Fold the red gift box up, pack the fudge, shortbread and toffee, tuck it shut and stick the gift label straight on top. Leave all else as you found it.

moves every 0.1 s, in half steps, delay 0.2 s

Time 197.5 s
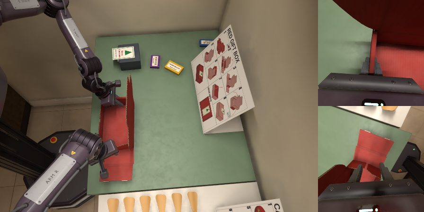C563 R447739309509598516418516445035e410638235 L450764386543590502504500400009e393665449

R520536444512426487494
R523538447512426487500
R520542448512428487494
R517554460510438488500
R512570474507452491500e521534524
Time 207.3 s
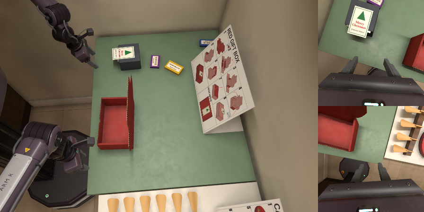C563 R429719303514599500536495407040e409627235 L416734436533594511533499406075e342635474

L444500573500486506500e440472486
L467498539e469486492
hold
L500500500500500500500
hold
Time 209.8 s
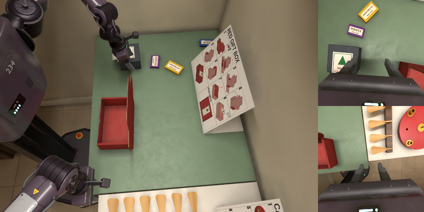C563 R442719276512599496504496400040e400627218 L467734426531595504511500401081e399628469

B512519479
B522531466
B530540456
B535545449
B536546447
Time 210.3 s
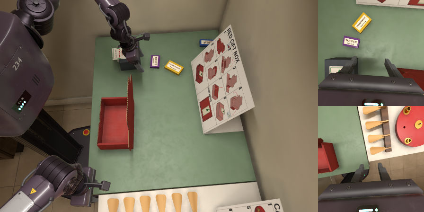C563 R446719278513599495495495400040e400627225 L485734425532595501501500400081e423628475

B535544448
B531539454
B524531463
B516521475
B507510488
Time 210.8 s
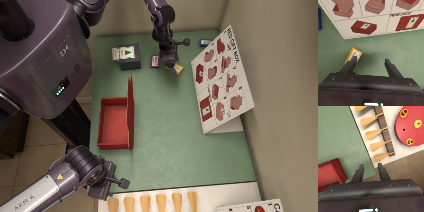C563 R457719281511599492477495403040e399627237 L522734418530595495483500401081e469628478

hold
hold
hold
hold
hold
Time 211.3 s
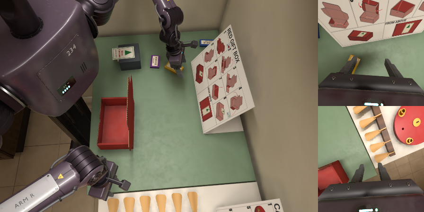C563 R457719281511599492475495403040e400627238 L524734417531595494481500402081e474628478

hold
hold
hold
hold
L519500548500496500500
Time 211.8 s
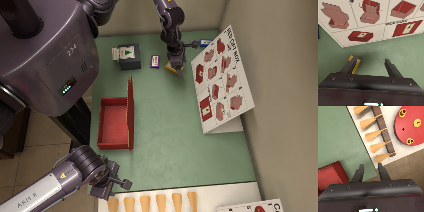C563 R458719281511599492475495403040e400627238 L526734417531595494481500402081e474628478

L544504599500492500500
L551504620500492500500
L551504618500492500500e477494506
L551502618500490500500
L552502615500490500500
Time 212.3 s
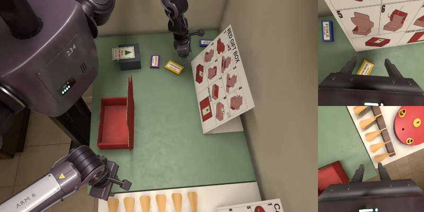C563 R458719281511599492475495403040e400627238 L537735440530595496487500401081e467625480

L550502616502492499500
L549502612502492499500
L549508612500490500500
L549516606499492498500e535526492
L541536579501494497500
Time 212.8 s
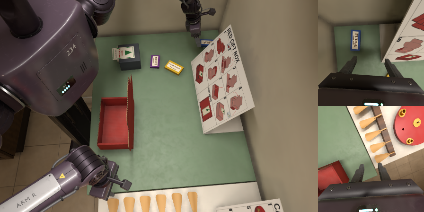C563 R458719281511599492475495403040e400627238 L552737471530595498495500400081e471625479

L532548548
L514534521
L501510504
hold
L496496499
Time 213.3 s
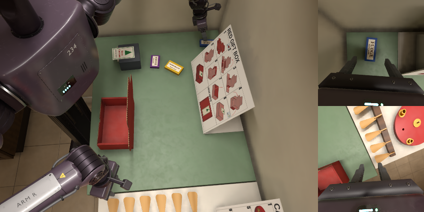C563 R458719281511599492475495403040e400627238 L560746484531595499498500400081e479631476

L500502500500500500500
L515528501
L528554501500502500491
L529564498
L525562499500500500485
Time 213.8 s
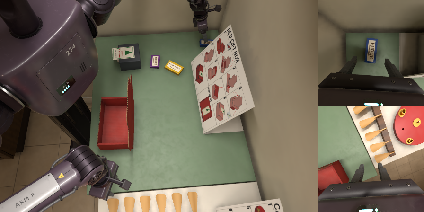C563 R458719281511599492475495403040e400627238 L563752484531595499497500400081e485635473

L517552500
L510538499502500499467
L504518499
hold
hold
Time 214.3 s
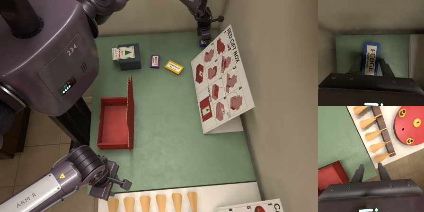C563 R458719281511599492475495403040e400627238 L568765483531595499497500400045e494644466

L496490501
L494444500
L486394497
L469378479
L452394456498504501500
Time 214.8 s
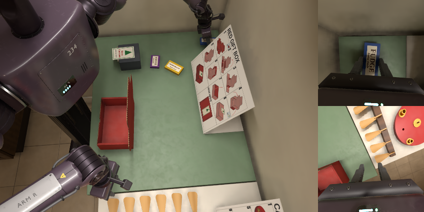C563 R458719281511599492475495403040e400627238 L567754484531595500497501400044e488637471

L436432427498506501500
L424468406500506500500e436474523
L417486398500506500500e442480517
L417488398498508501500e455482512
L413488400498508501500e462482507
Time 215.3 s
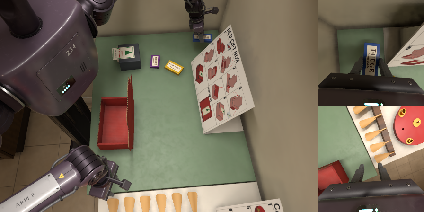C563 R458719281511599492475495403040e400627238 L549738464531595499493501400044e468627480

L417486398498506501500e474484503
L423490409500506500500e480494503
L436490423500506500500
L462494454
hold
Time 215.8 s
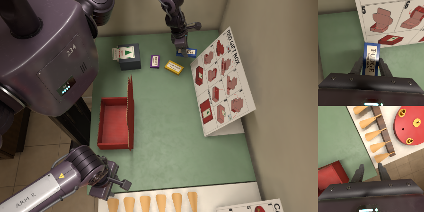C563 R458719281511599492475495403040e400627238 L528735439531595496487500401044e461623481

L497500499
hold
B500499501
B496492508
B488479521
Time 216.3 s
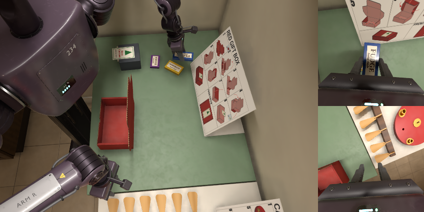C563 R458719281511599492475495403040e400627238 L526735438530595496487500401044e461623481

B481466533
B477457541
B476455543
B479459539
B484470529
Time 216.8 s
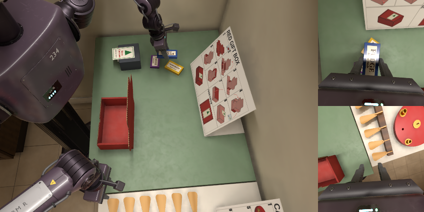C563 R449719277512599494487495401040e398627227 L498734441531595500499500400044e428623477

B492484516
B496495510
B493496519
B486490537
B480483552
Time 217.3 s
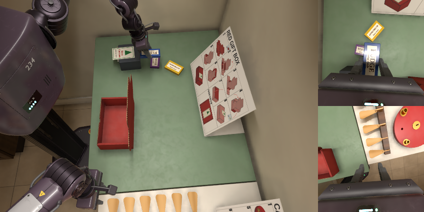C563 R450719278512599495497495400040e401627223 L483736445530595503508500400044e411623473

B477480559
B477481558
B480484550
B486489536
B494495517
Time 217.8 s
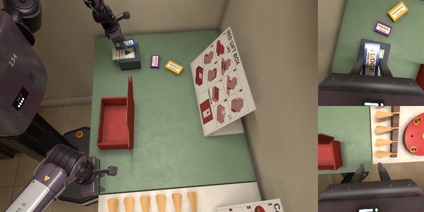C563 R447719287513599498517495401040e412627225 L445735458530595509528500404044e371623472

hold
hold
hold
hold
hold
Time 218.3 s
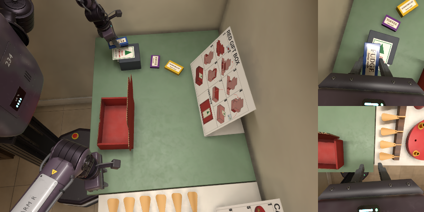C563 R449719289513599498518495402040e415627225 L445735460529595509530500405044e366623471

hold
hold
hold
L502506442500508500500
L505512383500516500500
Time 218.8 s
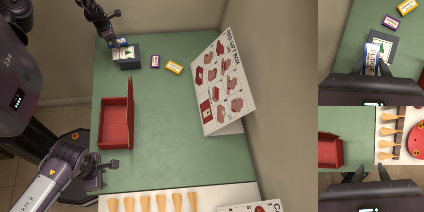C563 R448719289513599498518495402040e415627225 L444735459529595509530500405044e366623471

L505514360502518499500
L505514360500518500500
L504512363498518501500
L504510365498516501500
L506502364499512498500
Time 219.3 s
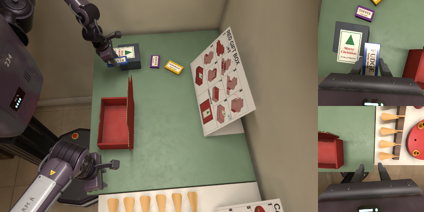C563 R448719288513599498518495402040e415627225 L445739425530595504514500401044e386632474

L506494364500510500500e655572459
L508490368500506500500e665576432
L510486373500504500500e662570401
L505488373500504500500e650562374
L507486372500504500500e640532356
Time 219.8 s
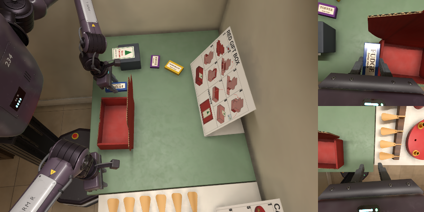C563 R448719288513599498518495402040e415627225 L447738389530595501506499400044e426651460

L505486371e631486338
L505488373500504500500e606456328
L504516388e570456347
L501566419500502500500e535486385
L499596456e509524435
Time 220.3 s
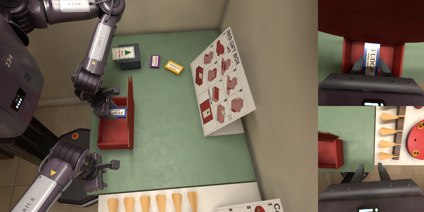C563 R448719288513599498518495402040e415627225 L449738355531595501502500400044e456648417

L497602486e489554483
L496588501e483556506
L496568506
L495542504500500500510
L496518501500502500509
